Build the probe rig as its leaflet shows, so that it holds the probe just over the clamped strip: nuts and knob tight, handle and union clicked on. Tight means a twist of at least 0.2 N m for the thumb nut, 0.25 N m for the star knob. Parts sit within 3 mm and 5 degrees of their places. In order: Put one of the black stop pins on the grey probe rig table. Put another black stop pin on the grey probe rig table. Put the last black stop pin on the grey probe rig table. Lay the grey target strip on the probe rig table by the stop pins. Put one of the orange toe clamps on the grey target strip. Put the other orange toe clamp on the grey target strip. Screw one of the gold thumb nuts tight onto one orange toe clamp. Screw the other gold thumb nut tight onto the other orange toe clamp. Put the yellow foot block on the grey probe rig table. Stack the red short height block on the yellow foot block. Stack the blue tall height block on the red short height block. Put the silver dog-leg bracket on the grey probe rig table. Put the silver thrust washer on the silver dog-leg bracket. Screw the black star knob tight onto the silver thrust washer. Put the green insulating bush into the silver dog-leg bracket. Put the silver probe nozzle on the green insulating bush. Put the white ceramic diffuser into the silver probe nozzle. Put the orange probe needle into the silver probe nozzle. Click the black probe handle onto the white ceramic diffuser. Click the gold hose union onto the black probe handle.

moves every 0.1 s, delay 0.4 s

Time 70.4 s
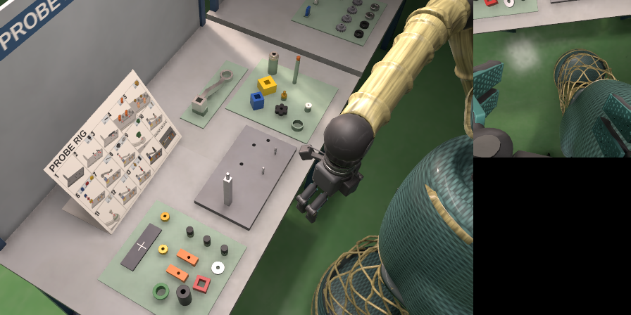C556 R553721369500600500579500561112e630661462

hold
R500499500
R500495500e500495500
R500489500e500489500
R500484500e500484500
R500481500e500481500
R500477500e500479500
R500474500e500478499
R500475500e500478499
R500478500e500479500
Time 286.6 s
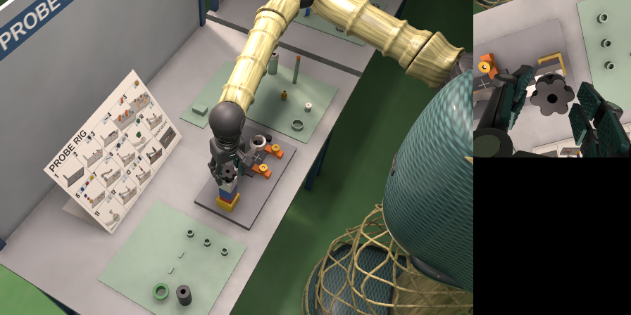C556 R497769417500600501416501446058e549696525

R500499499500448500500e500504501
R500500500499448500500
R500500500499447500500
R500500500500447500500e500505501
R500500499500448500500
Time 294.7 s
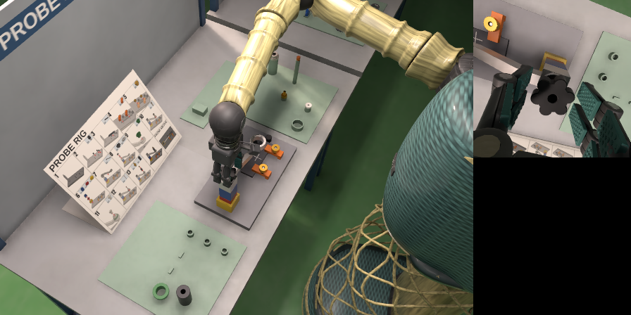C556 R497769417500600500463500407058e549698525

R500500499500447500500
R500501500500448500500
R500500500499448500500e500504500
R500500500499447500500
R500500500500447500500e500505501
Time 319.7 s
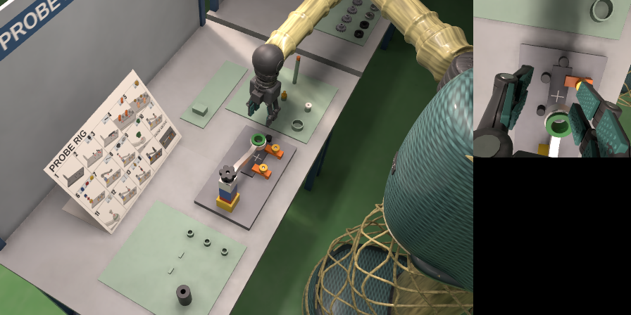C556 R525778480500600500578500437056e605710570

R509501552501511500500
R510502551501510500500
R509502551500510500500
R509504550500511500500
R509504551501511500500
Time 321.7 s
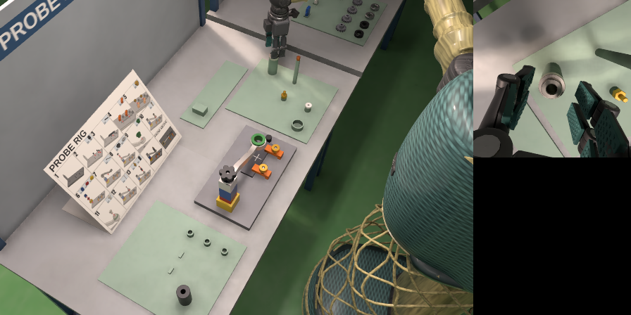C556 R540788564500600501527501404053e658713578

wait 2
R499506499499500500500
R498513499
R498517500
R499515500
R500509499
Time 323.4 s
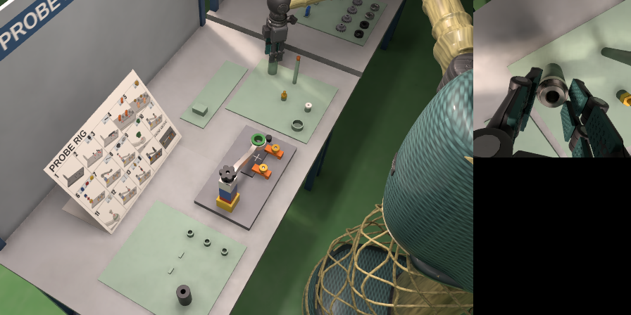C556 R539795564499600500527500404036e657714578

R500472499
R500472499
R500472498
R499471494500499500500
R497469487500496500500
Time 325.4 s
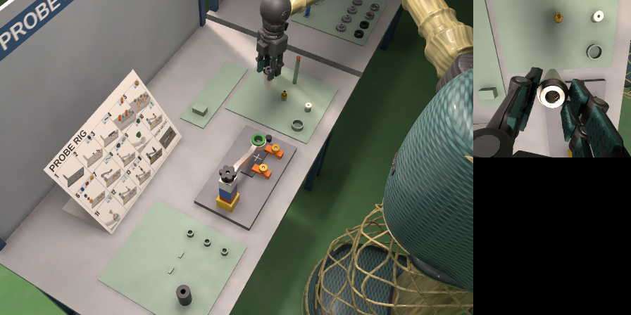C556 R529758505500600500566500425036e629705576

R491498446499489500500e454496481
R490501448500489500500e454496479
R492506453500490500500e458501479
R495512469499493500500
R497516487499497500500
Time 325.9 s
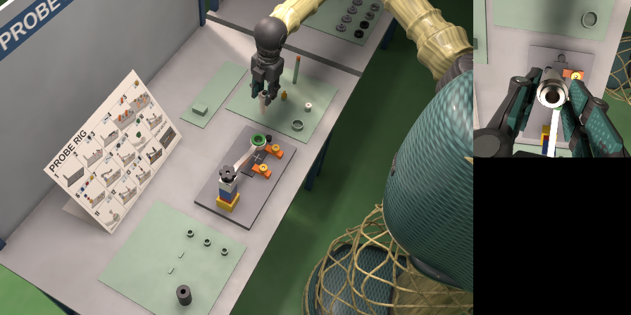C556 R524756476500600500580500440036e605701569

R500512497499499500500
hold
R500500500
hold
hold
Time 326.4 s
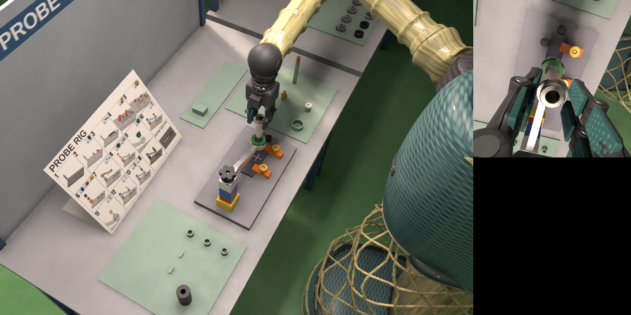C556 R521761459500600500587500451036e587702560

hold
R501500500
R501500500
hold
hold
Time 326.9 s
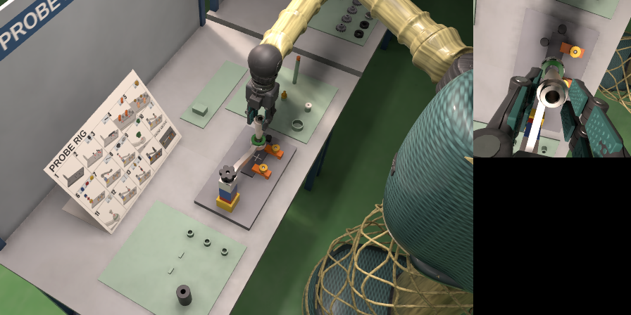C556 R521762459500600500587500451036e587703560

R499504499
R499509498
R500512498
R500514499
R500519500
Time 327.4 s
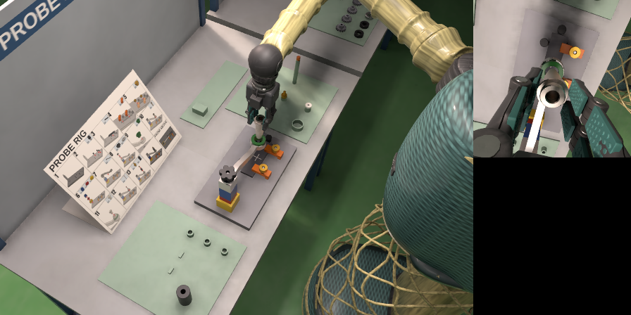C556 R521762460500600500587500451036e587703560

R500524500e500514501
R500527499e498516499
R500526499e499514500
R500523499e498511499
R501519499e499509499
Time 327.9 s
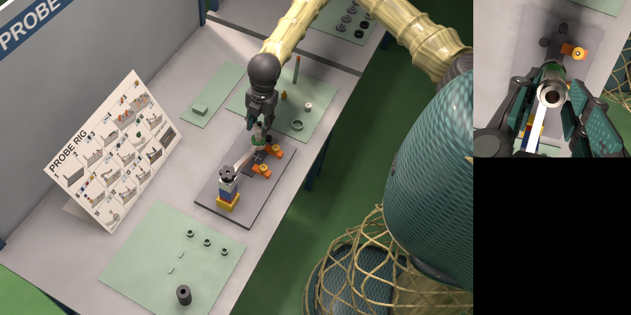C556 R521772459500600500587500451036e586708560

R500510499e500505500
hold
R500501500
hold
R501501500500500500513
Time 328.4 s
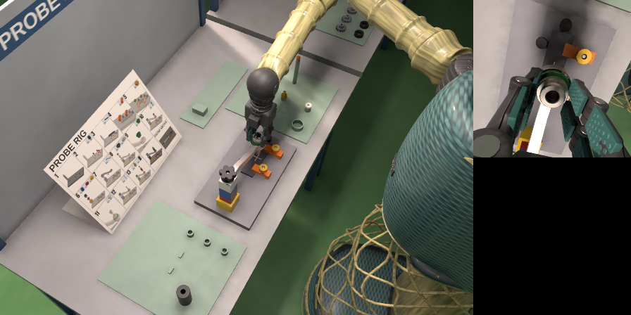C556 R521783459500600500587500451036e586713560

hold
hold
R500499499
R500497499
R501487501501501500500
R505477506501502500500
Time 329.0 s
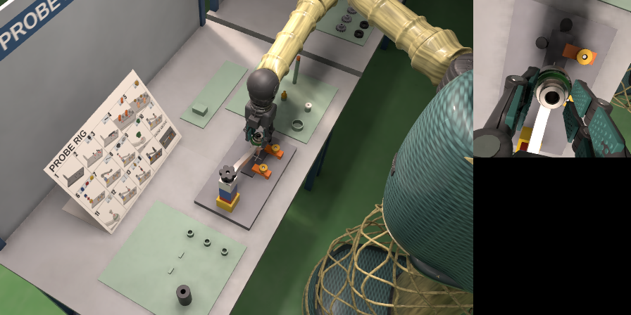C556 R521784459500600500587500451049e586713560

R516482518500505500500
R528494531500508500497
R535504539500510500500e553507525
R534508540500510500494
R533512538500509499500
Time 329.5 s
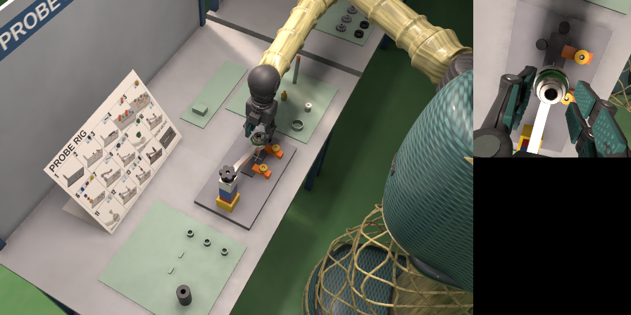C556 R522779460500600501586500450049e587710561

R532514536500509499500
R533515536500510500500e557508513
R533516537500510500500e559509511
R533517537500509499500
R531518536500509499497
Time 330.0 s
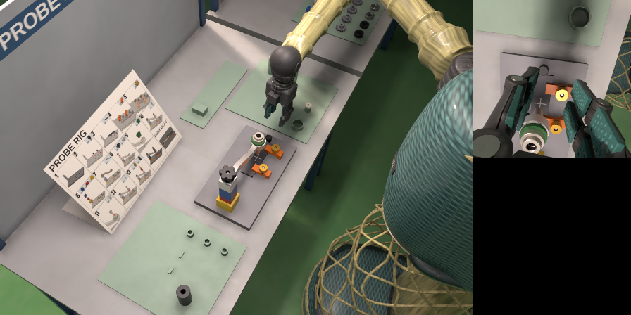C556 R540781481500600500576500435043e620712574

R531520534500510500500
R531521534501510500500
R528523532501509500500
R524525528500508500500
R515524518500506500500
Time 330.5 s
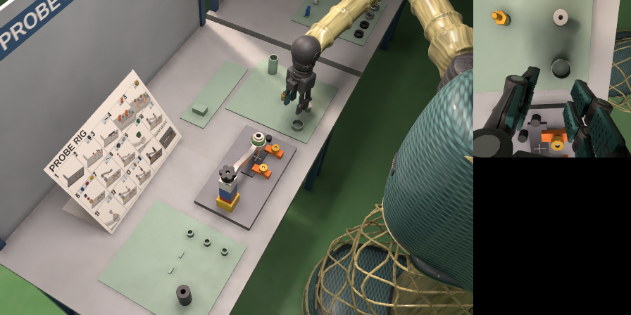C556 R556789500500600499565499424040e645715578

R508520508
R502511502501501500500
hold
hold
R500499499500500500500
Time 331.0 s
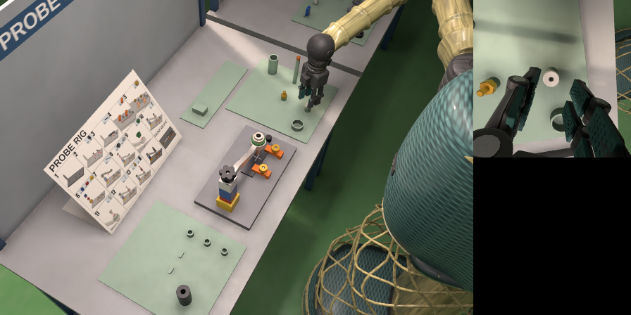C556 R569803515500600499551500414040e669716577

R499500499
R499505500
R499509500500500499500
R499510500
R499509500
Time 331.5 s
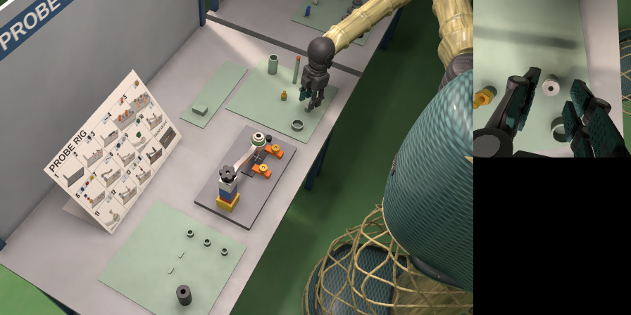C556 R570805516500600500551500414040e669716577

R500505500
hold
hold
R500500499500501500470
R500500499
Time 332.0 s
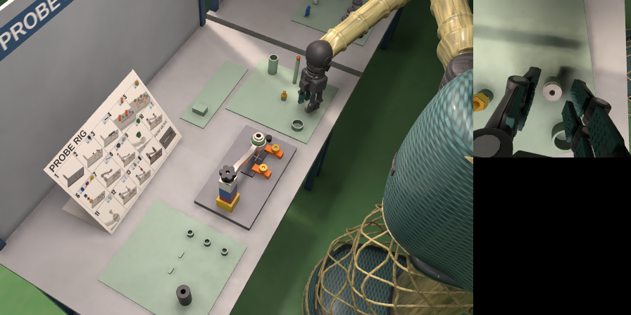C556 R569809516501600500551499414040e667717578

R500500499500500500500
hold
hold
R500499500
R500494500
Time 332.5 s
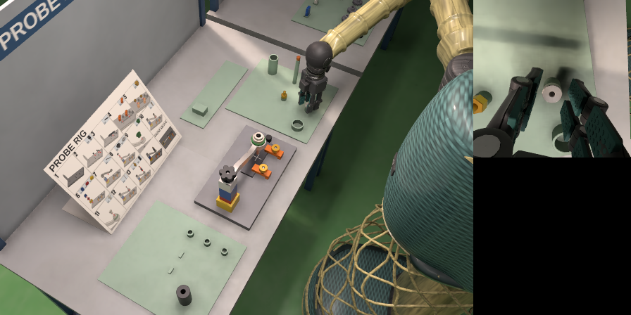C556 R569809516501600500550499414021e667717578

R500485499
R497476496500499500500
R492471490500496500500
R485469482500494500500e479499501
R478470474500492500500e467499503
R473471469500491500500e455498502
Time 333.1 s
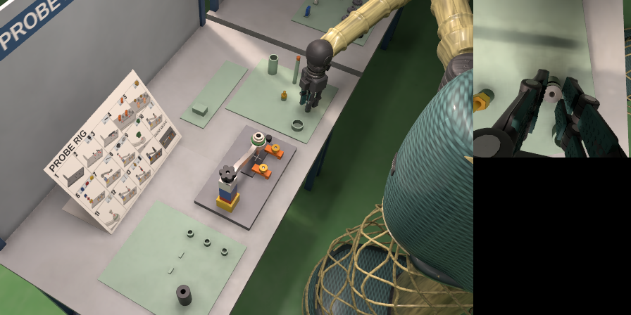C556 R569805516501600500550500414020e668716577

R471473466500491500500
R470475465500491500500
R470476465500491500500
R470477465500491500500
R470478464500491500500e444493490
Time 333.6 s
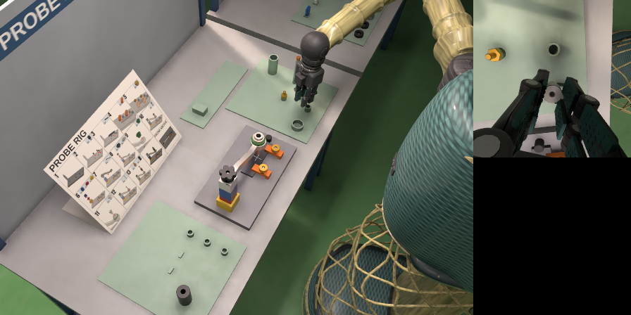C556 R561791506500600500560500420020e655715578

R469479464500491500500e445495488
R469480464499491500500
R469482463499491500500
R468483463500491501500
R468486464500491501500
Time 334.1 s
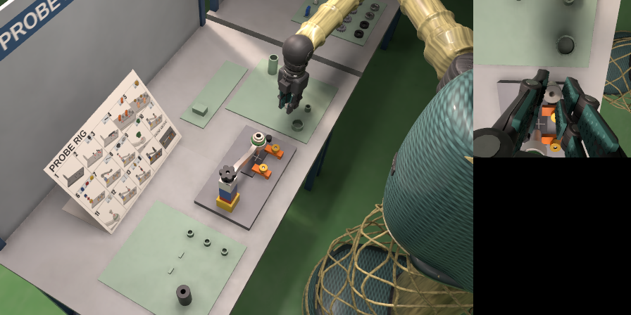C556 R545778487500600500573500431020e625711576

R469491464499491501500e454496477
R476501472499493500500e464503481
R488512486500496500500e482507491
R496513496e494507497
R501508499
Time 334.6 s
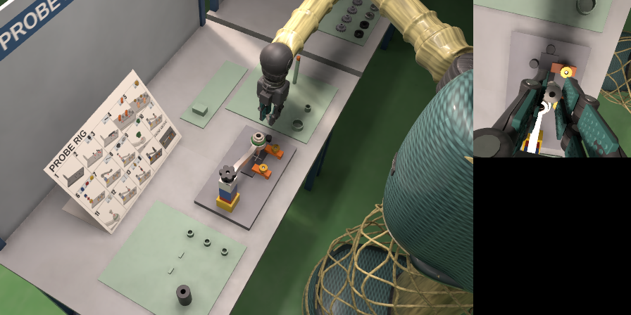C556 R528769467500600500583500444020e597705566

hold
hold
R500500500
hold
R500501500
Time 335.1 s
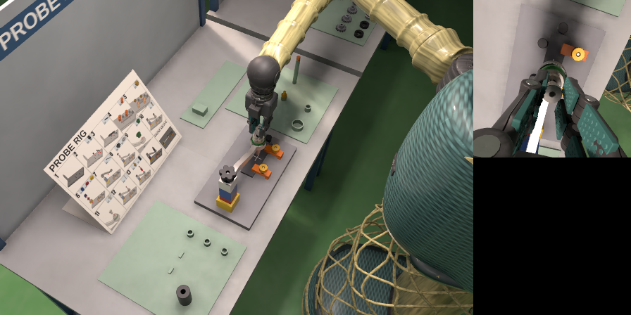C556 R521772460501600500587499450020e587708560

R499504499500499499500
R499508499
R499510499500500499500
R500511499
R500512500
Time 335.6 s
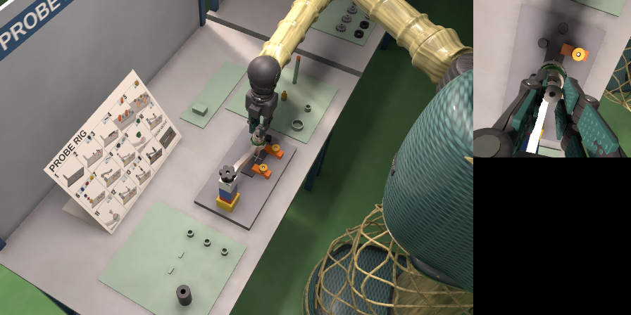C556 R521772460500600500587499450020e587708560

R500510500
R500505499
hold
hold
R500501500500500500514
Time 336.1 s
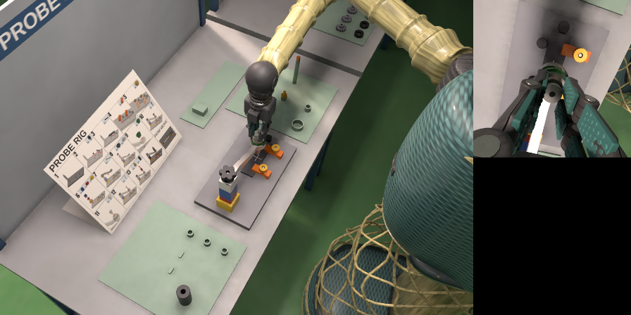C556 R521778459502600500587498451020e586711560

hold
hold
hold
R501497500
R503488505500502500500
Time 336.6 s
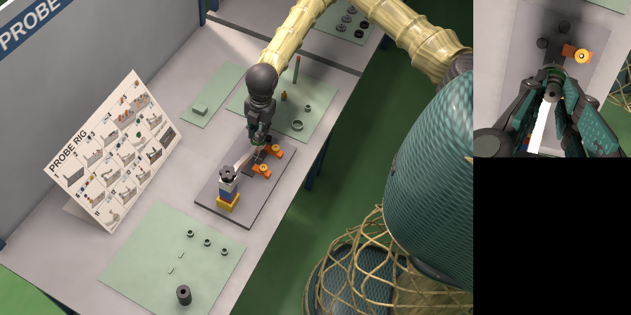C556 R521779459502600500587498451029e586711560

R507479514500504500500
R513479529500508500500e532494517
R519485542500511500500e547497523
R522491549500512500500e555497524
R523493550500512500497e555500520
